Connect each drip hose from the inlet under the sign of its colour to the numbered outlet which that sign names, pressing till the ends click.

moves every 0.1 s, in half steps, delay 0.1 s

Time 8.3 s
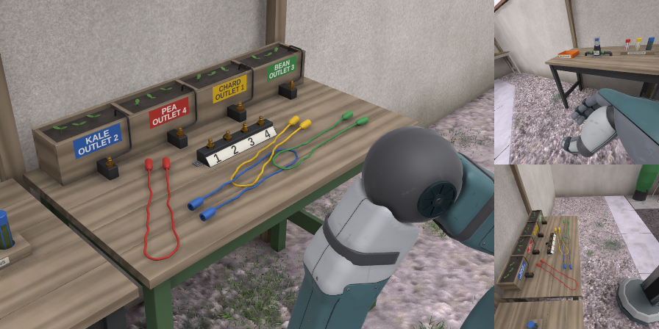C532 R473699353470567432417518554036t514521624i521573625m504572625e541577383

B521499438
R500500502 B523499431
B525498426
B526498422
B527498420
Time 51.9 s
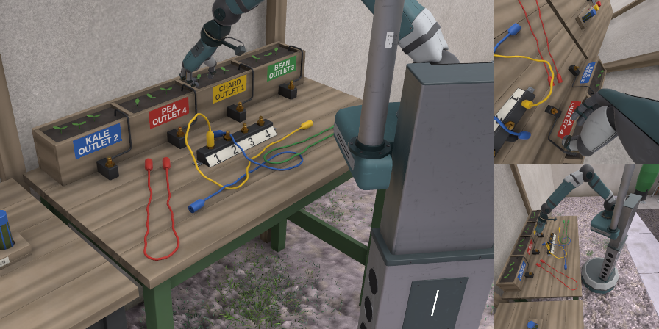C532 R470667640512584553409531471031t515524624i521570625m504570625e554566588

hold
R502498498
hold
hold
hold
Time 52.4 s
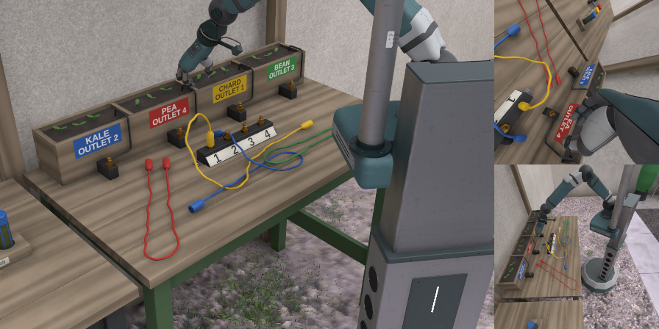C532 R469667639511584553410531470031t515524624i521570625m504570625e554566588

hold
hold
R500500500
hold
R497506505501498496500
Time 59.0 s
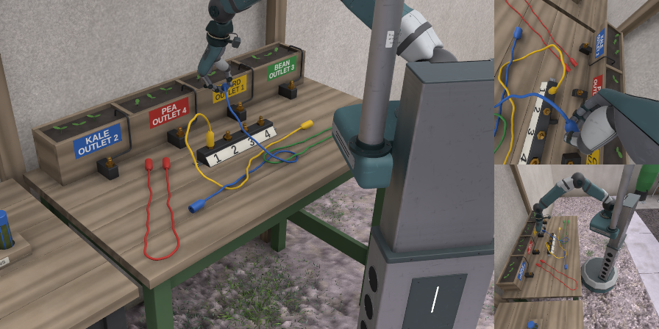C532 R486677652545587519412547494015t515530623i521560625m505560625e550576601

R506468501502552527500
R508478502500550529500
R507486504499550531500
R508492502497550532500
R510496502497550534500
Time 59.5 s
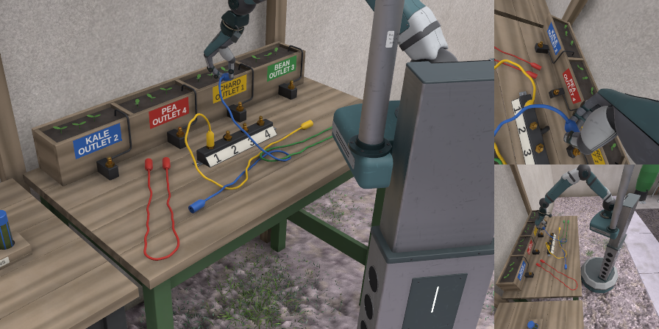C532 R487670652526597503411523539015t515530623i521560625m505560625e559565597

R510498502494548536500
R510500500494546536500
R510500500492544537500
R510500500491544539500
R510500500489542541500
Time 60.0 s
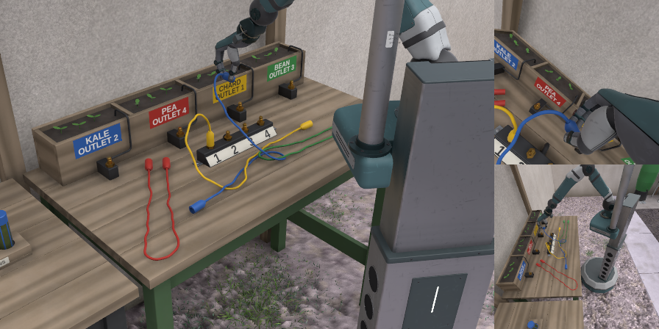C532 R488669652492599493433500574015t515530623i521560625m505560625e566560594

R512504501489540541500
R512508501487538542500
R510512500486536544500
R508524500484534546500
R508540500483534548500
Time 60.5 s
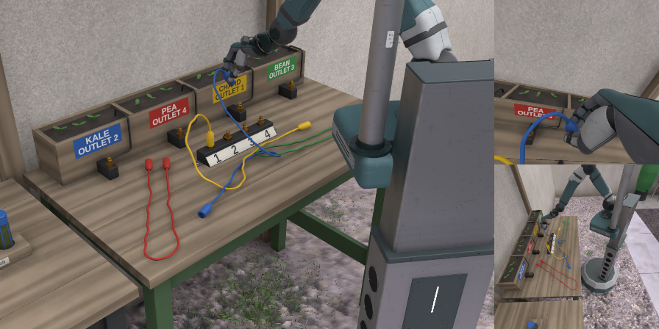C532 R489670652452587493467489594015t515530623i521560625m505560625e567559594

R508564500483530548500
R508586500484526546500
R506590499486520538500t506539481m499485493
R504582501490514528500
R504562501493510521500
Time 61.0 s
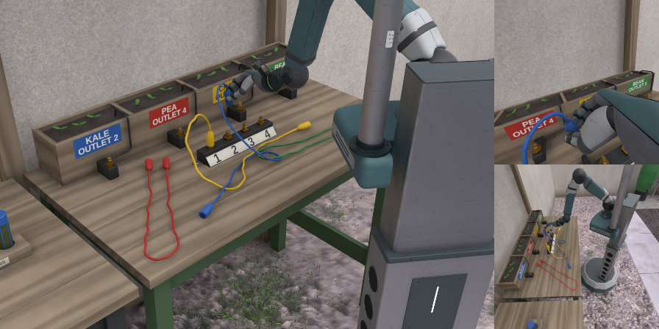C532 R490687651420560499496497600015t515530623i521560625m505560625e555575606

R504542501495506513500
R504522501496504507500m502487494
hold
hold
hold
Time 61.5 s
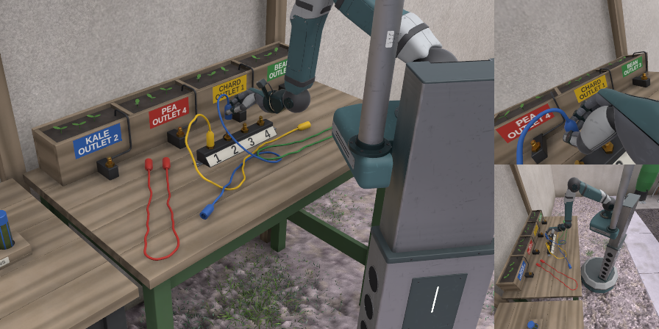C532 R490697651414550501501501600015t517529624i521560625m504559624e549586611

R501502488500498498500
R499506475501496496500
R500512471501494496500t503539481m500487493
R500518473500494498500
R499520484
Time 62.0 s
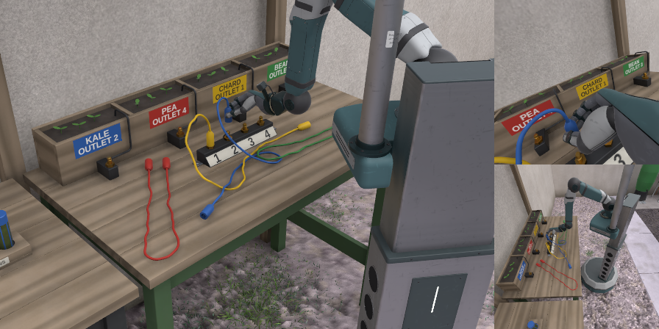C532 R490698648415552499499500600015t517529624i521560625m504559624e548587610

R499518496
R500516500
R502516500
R500516500
R500514500
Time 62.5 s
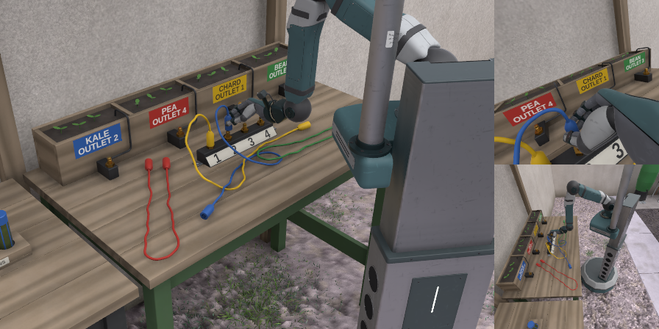C532 R490703645415552498497500600015t516529624i521560625m504559624e546591611

R502514500
R502512500
R502508500
R502504500500500498500
Rt502539481m501487494
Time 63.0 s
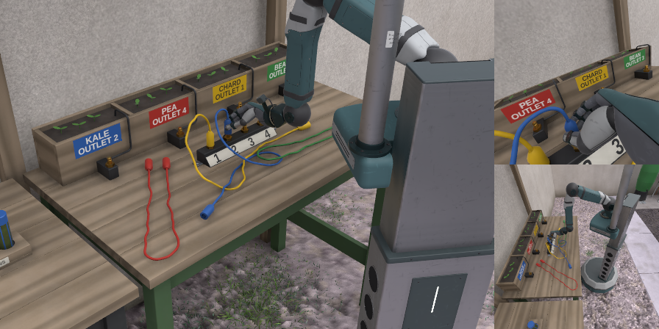C532 R490706645415552498497500600015t517529624i521560625m504559624e545594611

hold
R502504500
R503512497498500500500
R502520492494500499500
R503526488492500498500
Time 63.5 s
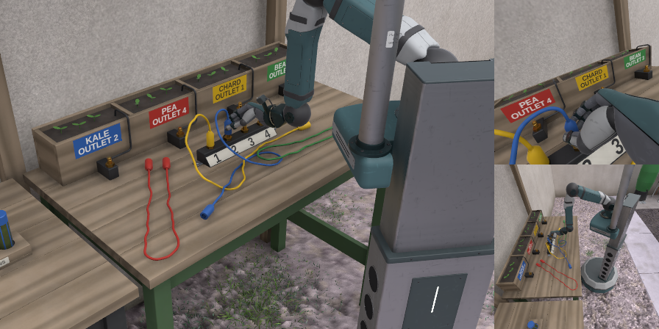C532 R490707645415552498497500600015t517529624i521560625m504559624e545594612

R501526486492500498500
R502530482490500498500t505540480i498473486
R502536480490500498500
R503542478489500495500
R501542478489500495500
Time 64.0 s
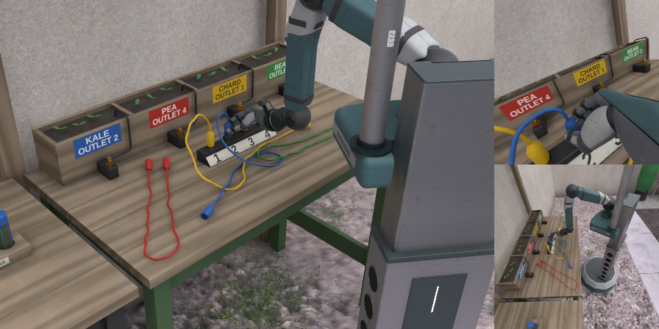C532 R490710644414551496499505600015t517533623i523563626m504564626e544597612

R501538476
R500536480t502534482
R500528490
R500518500492502492500
R499510506
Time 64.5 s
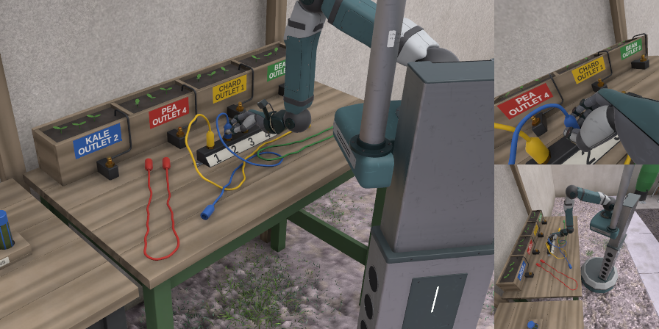C532 R490711644414550496499507600015t520535622i525565626m504566626e543598612

R498504508495502497500
R499504506
R501506506497502497500
hold
Ri496472487m501485494
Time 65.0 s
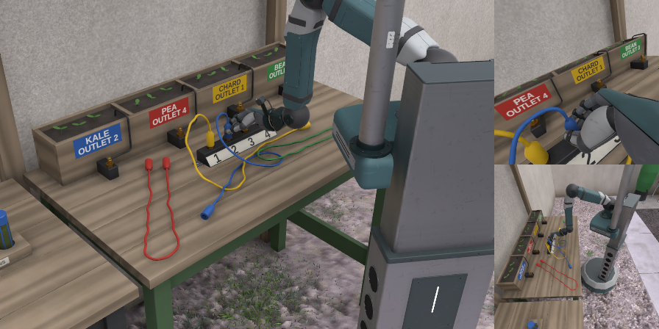C532 R490710645415552496500509600015t517531623i523561625m504562625e544596612

R500502502500500500500
hold
Rt504539480m501485493
hold
R500500500500500500500
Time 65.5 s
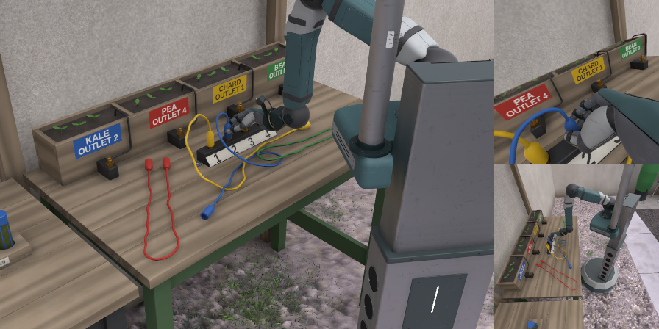C532 R490710645415552496500509600015t517531623i523561626m504562626e544595612

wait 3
Rt505538481i497473487
Rt502519493i498487495m501493497
Rt500499500i501500500m500501500
Rt500498500i501502500m500502500
R500502502t500496500i501504500m500504500
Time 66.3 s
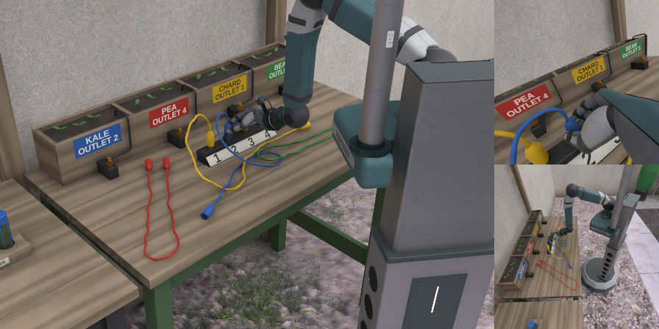C532 R490710645415552496500509600017t517531623i522563626m504564626e544595612

Rt499493500i499508499m500506499
Rt499493500
Rt499496501i498504500
Rt499499501i499500500m501501500
R512490501498502500500t500501501m501500500
